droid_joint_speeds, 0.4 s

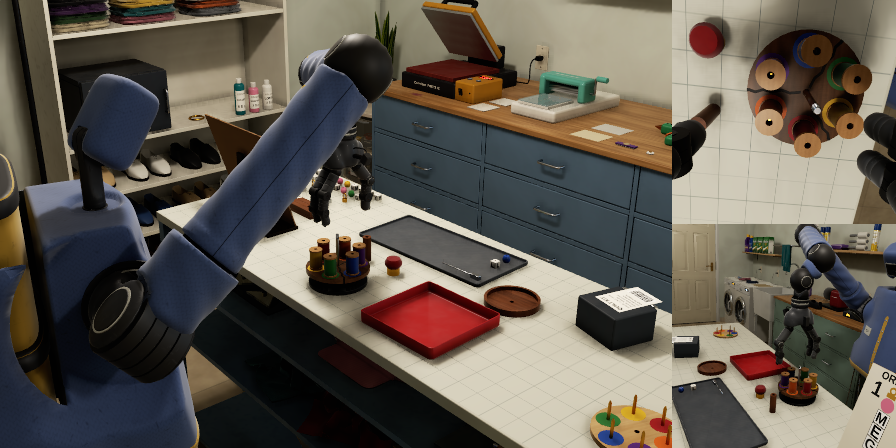R joints 132 -5 -108 89 -69 43 -11, 654 254 180, -2 -1 -100, -96 -28 2, 115, tips 0 -70 177, 15 68 178, -15 68 178. Torso joints 462. Camera -105 -1404 899, 38 84 -38, 91 -41 -2

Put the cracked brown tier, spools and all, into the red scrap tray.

[0.01, 0.09, 0.07, 0.19, 0.01, -0.08, 0.11, 0.13, 0.000, -0.017, 0.000, 0.000, 0.017, 0.001, 0.000, 0.016, 0.000, 0.000]
